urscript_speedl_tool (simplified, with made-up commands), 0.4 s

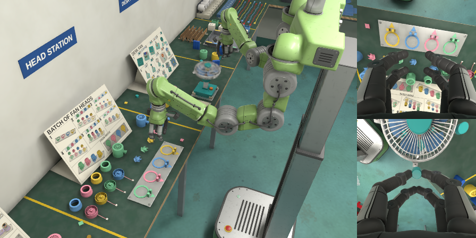R 301 957 1756, 0 100 -1, -49 0 87, 13, tips 19 -14 146, 18 16 146, -18 5 145, -18 -5 145. L -62 976 1061, 0 100 0, -26 0 -96, 30, tips 18 23 146, 18 -23 147, -18 -23 147, -18 23 146. Base. Camera 1197, 2 64 77, 100 -3 0

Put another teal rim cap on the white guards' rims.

right: speedl(in_tool([-0.027, -0.006, 0.081, -0.01, -0.01, 0.24]), a=5)
right: rq_move(255)
right: set_thumb([0.000, 0.000, 0.000])
right: set_index([0.000, 0.000, 0.000])
right: set_middle([0.000, 0.000, 0.000])
right: set_ring([0.000, 0.000, 0.000])
left: speedl(in_tool([0.000, -0.001, 0.000, 0.00, 0.00, 0.00]), a=5)
left: rq_move(193)
left: set_thumb([0.000, 0.000, 0.000])
left: set_index([0.000, 0.000, 0.000])
left: set_middle([0.000, 0.000, 0.000])
left: set_ring([0.000, 0.000, 0.000])
set_base([0.000, 0.000, 0.000])
